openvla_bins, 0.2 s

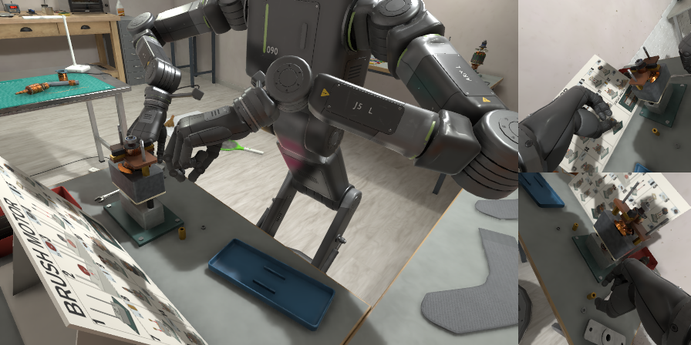R -268 -25 811, -7 85 52, -24 49 -84, 14, tips 15 26 124, 15 67 125, 6 43 75, -10 40 66, -21 39 60. L -123 2 531, -36 83 43, 91 21 35, 4, tips 15 -37 125, 24 -57 125, 6 -56 125, -10 -40 66, -21 -39 60. Base. Camera 1303, 6 -85 -52

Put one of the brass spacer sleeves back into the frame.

126 138 135 127 136 132 39 128 128 128 128 128 128 128 128 128 128 128 128 128 128 128 128 128 128 128 128 128 11 128 128 128 128 128 128 128 128 128 128 128 128 128 128 128 128 128 128
